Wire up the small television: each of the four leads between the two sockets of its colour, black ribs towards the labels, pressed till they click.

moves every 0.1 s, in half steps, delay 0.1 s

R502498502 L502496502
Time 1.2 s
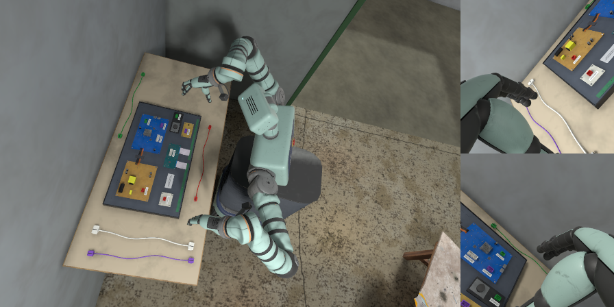C563 R511704401500600500403500522081t513490603i518589604m503590605e557691460 L525726288500600500597500477081t513510603i518411604m503410605e596731259

Lm500501500
Li498500500m500516499
Li497500500m500537488
Li496500500m501547468
Li497500500m502536463
Lm501516473
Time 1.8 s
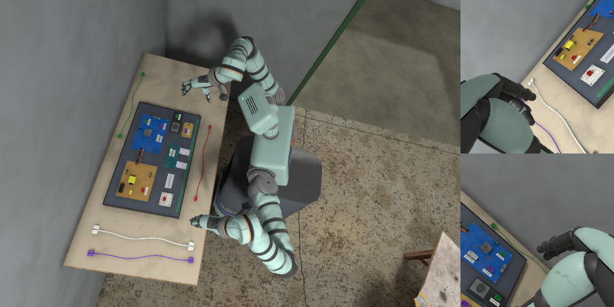C563 R511704401500600500403500522081t513490603i518589604m503590605e557691460 L525726288500600500597500477065t513510603i514411604m504455585e596731259

Li499500500m501504488
Lm500501494
Lm500500496
Rm500499500
Ri498500500m500484499
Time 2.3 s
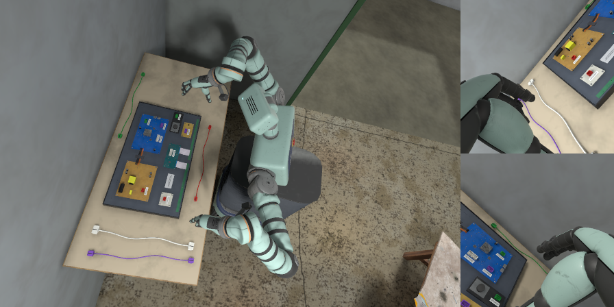C563 R511704401500600500403500522081t513490603i518589604m503590605e557691460 L525726288500600500597500477061t513511603i513411604m505463563e596731259

Ri496500500m500463488
Ri496500500m501453468
Ri497500500m502464463
Rm501484473
Rm501496488
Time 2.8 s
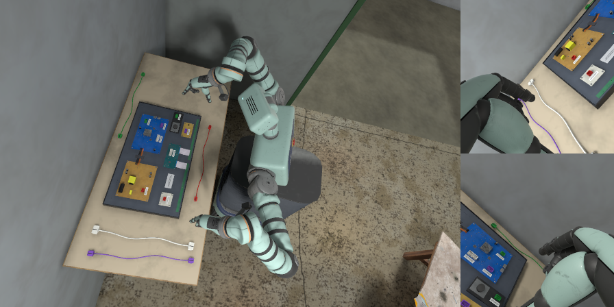C563 R511704401500600500403500522061t513490603i513589604m505538573e557691460 L525726288500600500597500477061t513511603i513411604m505463563e596731259

Rm500499494
Rm500500496
L502498502
R502498502
R502500502e495496505 L502498502e501494496
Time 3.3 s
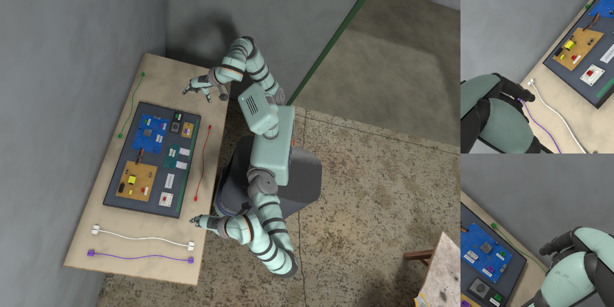C563 R510704401500600500403500522061t513489603i513589604m505537563e557691460 L525726288500600500597500477061t513511603i513411604m505463563e596731259

Re493490507 Le505488493
Re493486509 Le509484491
Re491488509 Le509484491
Re493486509 L500500502e509480491
R499502504e495484509 Le511478492
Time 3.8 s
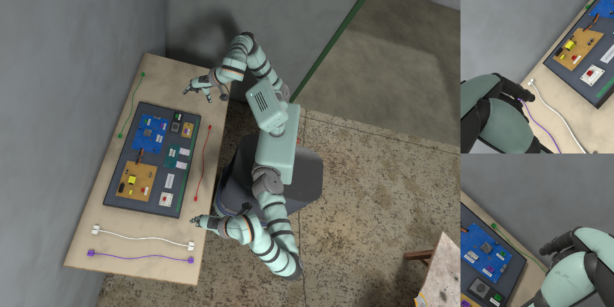C563 R511704401500600500403500522061t513489603i513589604m505537563e557688462 L526726288500600500597500477061t513511603i513411604m505463563e599728257

Re495482509 Le513474492
Re495482507 Le515472492
Re497480507 Le515470492
Re499480506 Le515470492
R502498502e499480504 L502496502e515468492
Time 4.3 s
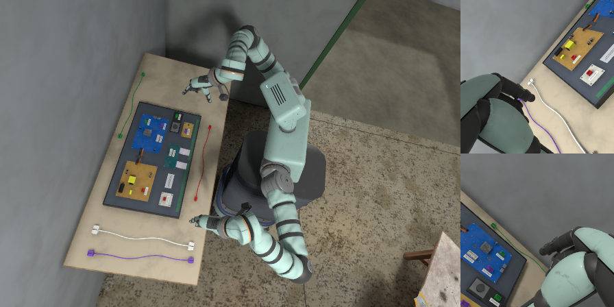C563 R511704401500600500403500522061t513489603i513589604m505537563e557682464 L525726288500600500597500477061t513511603i513411604m505463563e603721255

Re499482504 L502496502e513468494
Re501482504 Le513468494
Re500484502 Le511470494
R502496502e500486502 Le509474494
Re502488500 Le508478497
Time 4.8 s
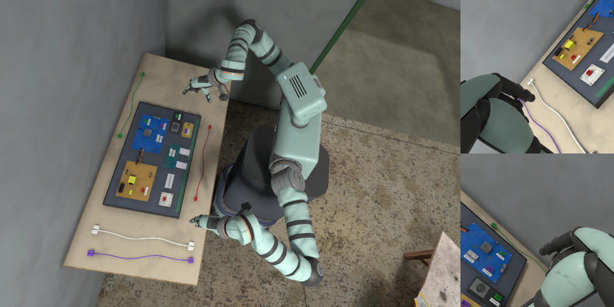C563 R511704401500600500403500522061t513489603i513589604m505537563e557676466 L525726288500600500597500477061t513511603i513411604m505463563e608713253

Re502490500 L502494502e506480497
R502496502e500492500 L502494502e504486497
Re502492500 Le504488497
hold
L504494501
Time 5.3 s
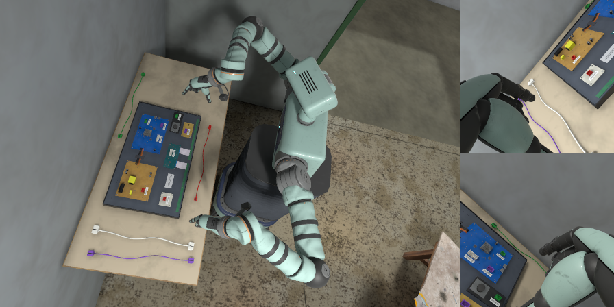C563 R511704401500600500403500522061t513489603i513589604m505537563e558673466 L525726288500600500597500477061t513511603i513411604m505463563e610708252

hold
hold
hold
hold
B502498502
B510491508
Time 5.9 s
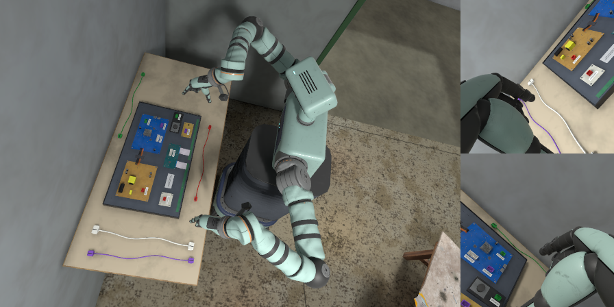C563 R510704401500600500403500522061t513489603i513589604m505537563e558673466 L525726288500600500597500477061t513511603i513411604m505463563e610708252

B522481516
B531473523
B533471525
B529475522
B519484514
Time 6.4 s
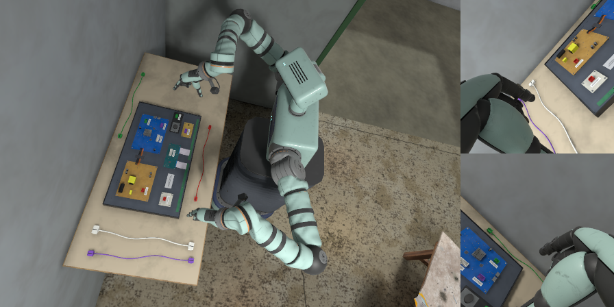C563 R502704406500600500401500517061t513489603i513589604m505537563e543674475 L523726294500600500598500482061t513511603i513411604m505463563e608707264

hold
hold
hold
hold
hold
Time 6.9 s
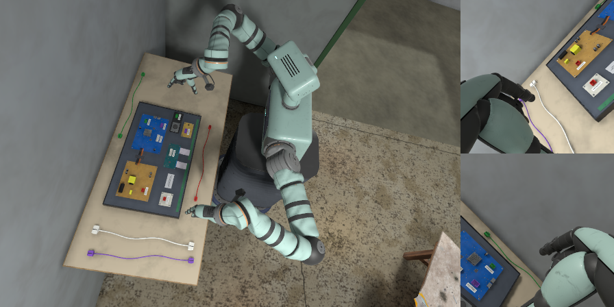C563 R497703407500600501401500513061t513489603i513589604m505537563e537673477 L522726296500600500599500486061t513511603i513411604m505463563e609708269

hold
hold
hold
hold
hold
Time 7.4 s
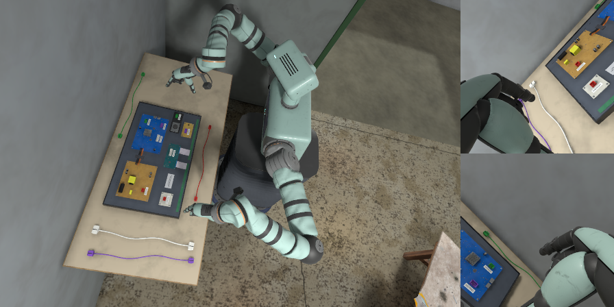C563 R496704408500600500401500514061t513489603i513589604m505537563e537673477 L520726297500600500599500486061t513511603i513411604m505463563e608708269

R497498509t500504501i500496501 L492498515500500502500t500496501i500504501e483508497
R494498513t500510501i500491501 L478498530503500506500t500490501i500510501e471514495
R491500518t500511501i500488501 L465498544508502513500t500489501i500511501e467512495
R489498522t500513500i500487500 L454500554514502522500t500487500i500513500
R488500526t500512500i500487500 L452502554522500535500t500488500i500513500
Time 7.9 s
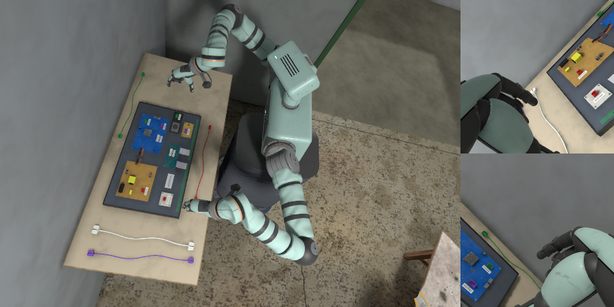C563 R494705410500600500401500514048t513498605i513580605m505537563e537674479 L516726303495600503599505485048t513502605i513421605m505463563e603710268

R484502529t500512500i500488500 L453504550528500548500t500488500i500513500
R484504529502502498500t500513500i500488500 L455506546524500551500t500487500i500512500
R484504527503504495500t500511500i500489500 L456508542518498548500t500489500i500511500
R484508527503506495500t500509500i500495500 L455508538511496543500t500491500i500505500
R486510527503506495500t500502500i500496500 L455510536502496540500t500498500i500504500
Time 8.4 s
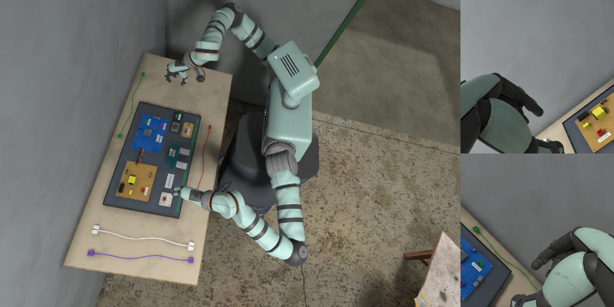C563 R490706417502600501401502515020t513516605i513561605m505537563e538676483 L501728316458588522589545491020t513484605i513439605m505463563e600723268

R486510529505508495500t500503500 L453510536492496538500t500497500e452574514
R488512528505508495500t500502499i500496499 L451510534481494535500t500497499i500504499m500500499e438578520
R490514526505508493500t501511497i501489497m500500498 L447510535467494534500t501489497i501512497m500500498
R492516526507510493500t500502500i500499500m500500499 L447510537457494533500t500498500i500501500m501500500
R492516526507510495500t500507499i500494499m500500498 L455508534450496528500t500494499i500505499m500500499
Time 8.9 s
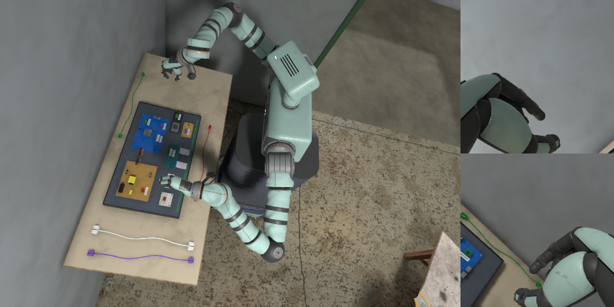C563 R485710424508600505403507522010t513523604i514554604m505537562e538677484 L486731325430570509569571486010t513477604i513446604m505463562e586741272

R492516526507510495500t499496501i499505501m500500501 L464510530445496523500t499504501i499494501m500500501
R496516525507512495500i499504501 L472510525443496521500
R496516525507512495500 L476508524442498519500
R496516525509512494500 L478510524442500517500
R496518525509512494500 L479510522444500515500
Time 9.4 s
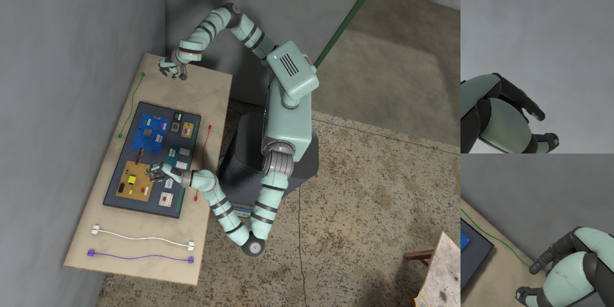C563 R483715431515598511406510533011t513523604i513556605m505537562e537677483 L475734331416548475553569450011t513477604i513444605m505463562e572747277

R496518527510514496500e498496490 L483510521444500515500
R496516527510514496500e498496490 L485510521442502515500
R496516525510512496500e496500488 L489510520442504515500
R496516525510512496500 L489512518444504515500
R494516525510514496500 L491512518444504515500
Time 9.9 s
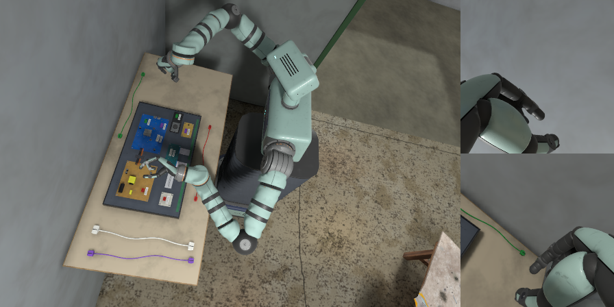C563 R481721438521596518412511546012t512522604i513556605m505537562e537676481 L469736336410514458544539419012t513478604i513443605m505463562e564744278

R494516525510514498500 L490510516442504515500e480474499
R494518523510514498500 L491510518441506513500e479470497
R494518523512512496500 L493510517443508513500e480472499
R492518524512512496500 L494512515443508513500e482474499
R489516522510512498500e494502477 L494510515444510515500e484472499
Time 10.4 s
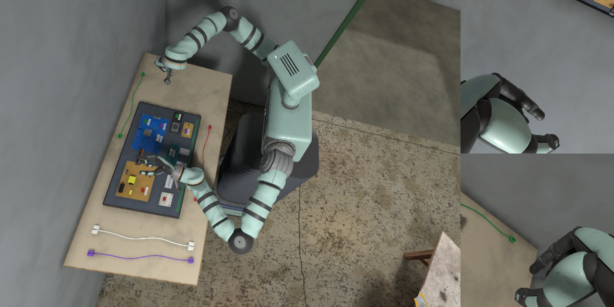C563 R479727445527593524419509557012t512522604i513556605m505537562e536677478 L466739341409478464537496407012t513478604i513443605m505463562e559738278

R487518520510512498500e494502473 L494510515444510515500
R487516520512510498500e490514477 L494510515443512513500
R487518520512508498500e488516474 L494508515443514513500
R485520521510510498500e488520476 L494508515443514513500
R485518519510508498500 L494506515445516513500
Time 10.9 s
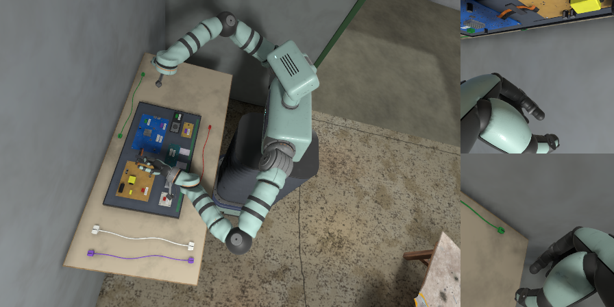C563 R475732450532590530426504567012t512522604i513556605m505537562e534678472 L464743346412453493532452418012t513478604i513443605m505463562e555729277

R484518517510506498500 L494506515445516511500
R482520517510504498500 L495506517445518511500
R482520517510504498500e490520465 L495504517445520511500
R482518515510502498500e491524467 L495504517445522511500
R482516513508500499500e492530477 L495504517445522511500
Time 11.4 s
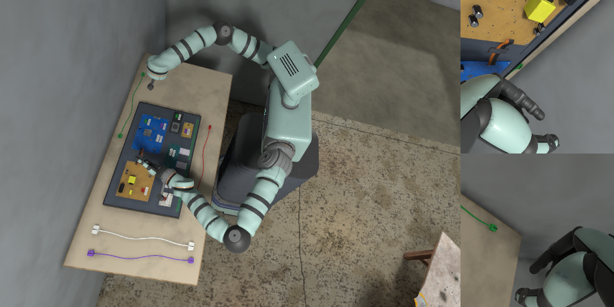C563 R470738455537585537430500571012t512522604i513556605m505537562e531684465 L462745351420450534529419449012t513478604i513443605m505463562e552720278

R484520515508498499500e489534480 L493504519445524511500
R482520517508498499500e490534477 L491502520447526511500
R482520515508496499500 L493500519447526509500
R484520515506494497500 L493500519447528509500
R484520517506492497500 L491500522449530508500
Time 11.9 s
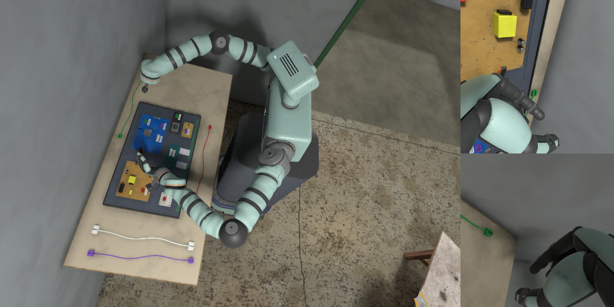C563 R464744459538582543430496571012t512522604i513556605m505537562e528691459 L460748357435467569531406484012t513478604i513443605m505463562e546708281

R484520517508492497500 L490500524449530508500
R484520517506490497500 L489500522448532506500
R486520514506488497500 L490500524448532506500
R486520516506486497500 L490498526450534506500
R487520518506486497500 L488498526450534504500
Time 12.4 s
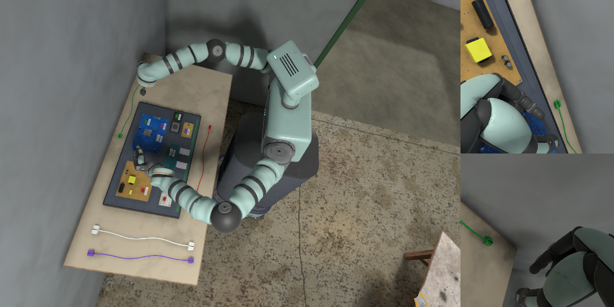C563 R458750463537577551423495564012t512522604i513556605m505537562e527699456 L457751363464507593540411523012t513478604i513443605m505463562e537693291

R488518516504486497500 L488500528452536504500
R490518516504484497500 L487500531452536504500
R492518515504484497500 L487500532454536503500
R493518517504484497500 L487502532454538503500
R492516515504482497500 L487502532454540503500
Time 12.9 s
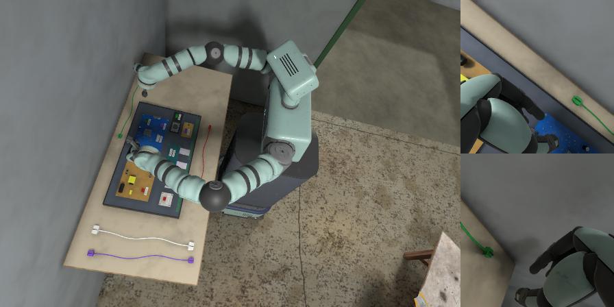C563 R454756467532574560415495552012t512522604i513556605m505537562e527703459 L454753370495549587555429543012t513478604i513443605m505463562e527686304

R494514513502482498500 L485502535456540505500
R496514515502484498500 L485502535456540505500
R496516515502484498500 L485502535456540505500
R496516515502484498500 L486506537458542505500
R496514515502484498500 L484506537458542505500
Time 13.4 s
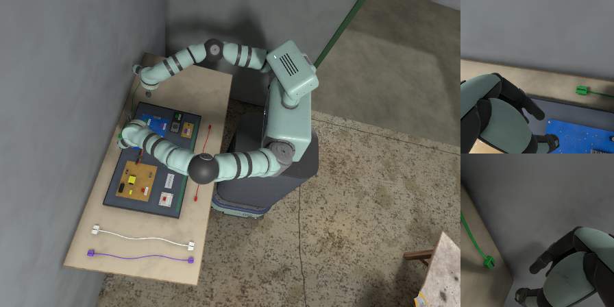C563 R451762471524571566407496537012t512522604i513556605m505537562e527705464 L450756378521581555575451544012t513478604i513443605m505463562e518684324

R496516513502484498500 L484506537459542507500
R498516512502484498500e500506510 L484508539459542507500
R498516512502482498500e500502510 L484510539459542509500
R498516512502482498500e502506512 L482512539459542513500
R498514512502484498500e502508512 L482514539460542515500
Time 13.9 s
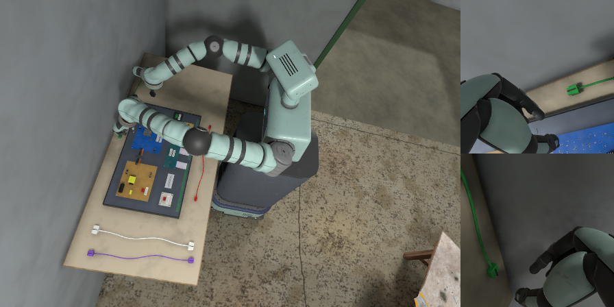C563 R448767475514569571402498522012t512522604i513556605m505537562e527705469 L445760387530595508592469525012t513478604i513443605m505463562e513688348

R500516510500484498500e500508512 L482518539460542517500
R502520510500484498500 L482526537461540520500
R500518512502484500500 L481530535465536524500
R502520510502488500500 L484540527471530523500e504558538
R503518508 L488546516477522522500
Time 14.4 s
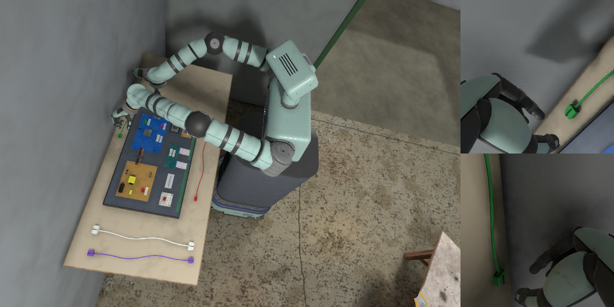C563 R447773478504568573400500506012t512522604i513556605m505537562e527705474 L438766396508593464599489495012t513478604i513443605m505463562e515698368

R503510506 L493540505484516517500
R503504504 L498524500491510509500
R502500502 L502510500497504505500
R504498499
hold
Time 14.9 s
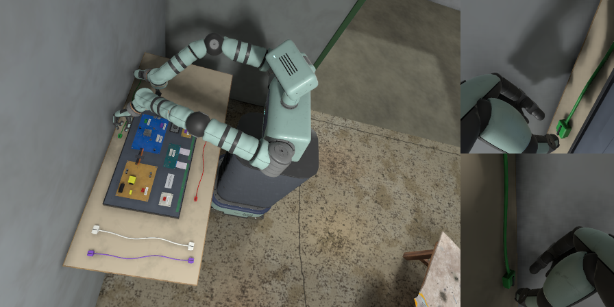C563 R447777480503568573400500504012t512522604i513556605m505537562e527707475 L435775399492587452598500483012t513478604i513443605m505463562e515706373

hold
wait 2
R504494499 L505494495
R506492499 L507494495
hold
hold
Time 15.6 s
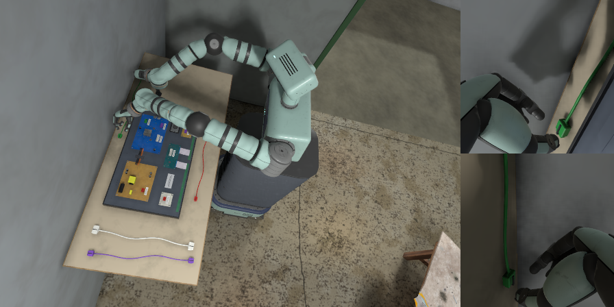C563 R447776480503568573400500504012t512522604i513556605m505537562e528707475 L435775399492587452598500483012t513478604i513443605m505463562e515705372

L504494497
hold
R500500500500498500500 L502500498
R497514505 L497514496
R494526511500498500500 L493526495e500556502
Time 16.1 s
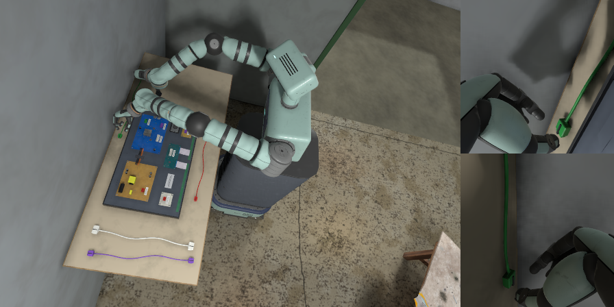C563 R447777480502568573400500503012t512522604i513556605m505537562e528707475 L435776398492587452598500483012t513478604i513443605m505463562e515705372

R490528514 L493530493e502562500
R494524515 L494528489
R500514512 L498520488500502502500
R504508512 L502512489
R505504507 L505506493
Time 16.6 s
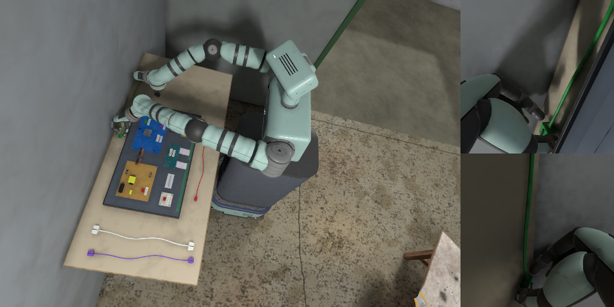C563 R445784484502568573400500503012t512522604i513556605m505537562e527714474 L432783397491587452598500482012t512478604i513444605m505463562e515716372

R503504506 L505506493i500498501
Lt500497500i500502500
R503504504t501500501 Lt501493499i501507499m500500498
Lt501491498i501509498m500500497
Lt501494499i501507499
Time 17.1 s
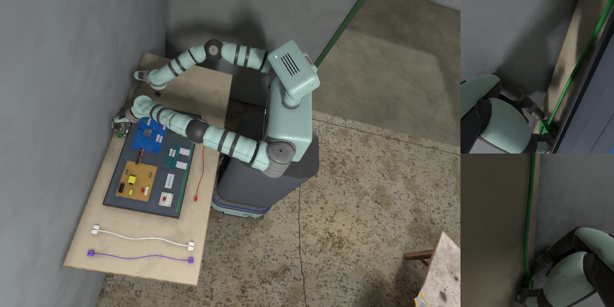C563 R445784484502568573400500502012t512522604i512557605m505537562e528715474 L432783396490587452598501482008t512474604i513444605m505463561e515717372

Rt501503500i500497500 Lt501495499i501508498m500500497
R503500504t501506500i500495500 L506502497t502488496i503515495
R503498504 L504500497t502484494i503519493m500500497
Rt501506500i501494500 Li503519493
Rt501506500i501494500 Lt502485494i503519493m500500497
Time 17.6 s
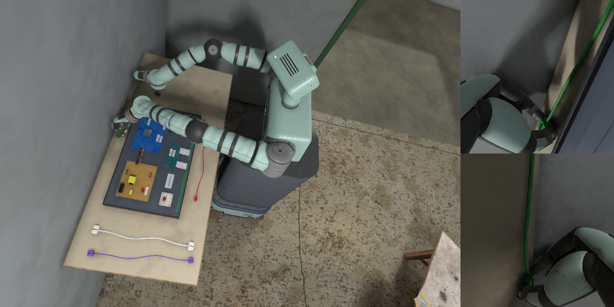C563 R445784484502568573400500503007t512526605i513554606m505537562e528715475 L432783396490587452598501482003t513470603i513447604m505463557e515717372

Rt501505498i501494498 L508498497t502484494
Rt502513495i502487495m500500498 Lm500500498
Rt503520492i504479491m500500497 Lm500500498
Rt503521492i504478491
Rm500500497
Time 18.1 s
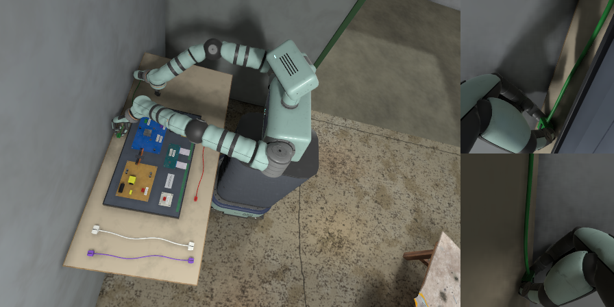C563 R445783485502568573400500503003t512529604i514553606m505537560e528714475 L432783396491587452598501482003t513470603i513447604m505463554e515716372

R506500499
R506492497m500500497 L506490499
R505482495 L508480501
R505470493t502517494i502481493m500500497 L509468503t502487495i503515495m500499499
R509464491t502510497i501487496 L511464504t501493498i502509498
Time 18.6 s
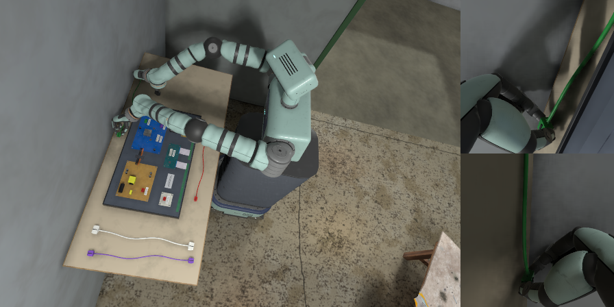C563 R445781484502568573400500503003t512529604i514552606m505537557e528713475 L432781397491587452598500482003t513470603i513447604m505463553e515714371

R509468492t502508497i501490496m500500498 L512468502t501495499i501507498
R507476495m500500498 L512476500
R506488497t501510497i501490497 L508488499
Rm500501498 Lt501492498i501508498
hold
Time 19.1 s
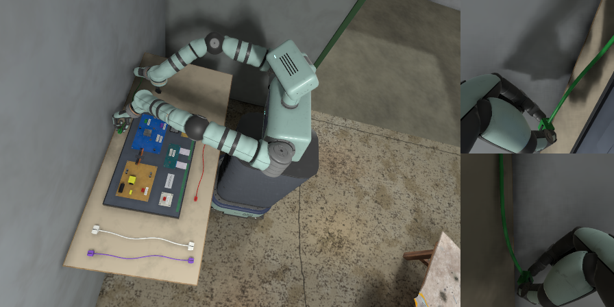C563 R446776483502568573400500503000t513531604i514548604m505537553e528707476 L433776398491587452598500482005t513472604i513447605m505462552e514708370

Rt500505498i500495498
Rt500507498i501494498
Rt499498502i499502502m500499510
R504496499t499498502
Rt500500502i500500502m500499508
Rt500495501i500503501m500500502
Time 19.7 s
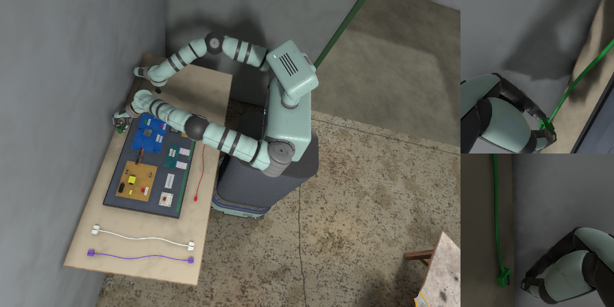C563 R446776483502568573400500503000t513534604i514546605m505537560e528707476 L433776398491587452598500482005t513472604i513447605m505462552e514708370

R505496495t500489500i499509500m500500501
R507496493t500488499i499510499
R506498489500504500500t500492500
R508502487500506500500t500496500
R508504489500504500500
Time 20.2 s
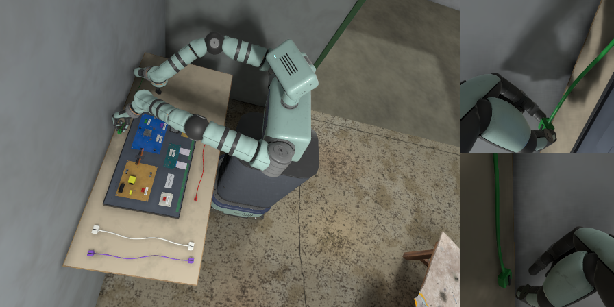C563 R446776482502568573400500503008t513524604i513554605m505537562e528707475 L433776398491587452598500482005t513472604i513447605m505462552e514708370

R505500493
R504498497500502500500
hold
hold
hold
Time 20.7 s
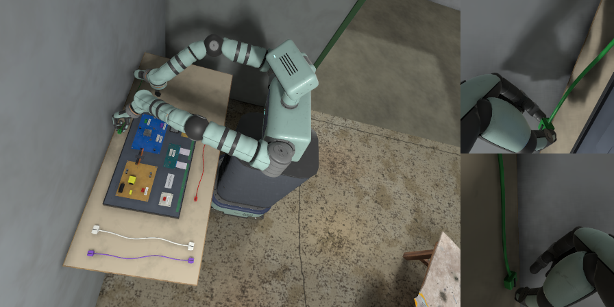C563 R447777480505568573400500507012t513522605i513557605m505537562e527708474 L433776398491587452598500482005t513472604i513447605m505462552e514708370

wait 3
R501508506
R498520512
R496522515
R498520514
R502512514
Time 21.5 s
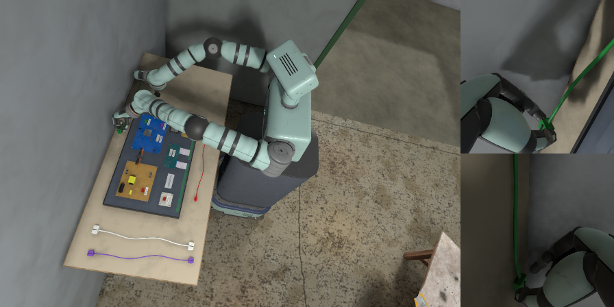C563 R446782482505568573400500507012t513522605i513557605m505537562e527712473 L433776398491587452598500482005t513472604i513447605m505462552e514708370

R504508512
R505502507
R505500503
hold
hold
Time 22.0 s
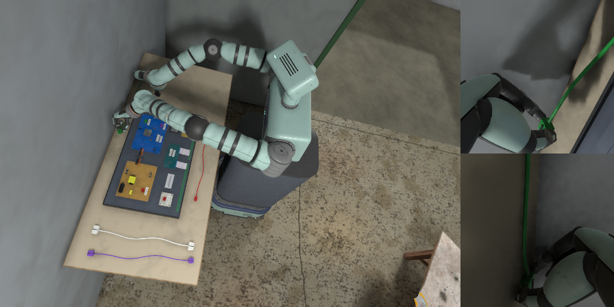C563 R446784485505568573400500506012t512522604i513557605m505537562e527714474 L434776397491587452598500482005t513472604i513447605m505462552e514708370

Rt501503500i500498500
Rt500505500i500496500
hold
Rt501505500i501495500
R504498501t501505500i501495500
Rt501505500i501494500
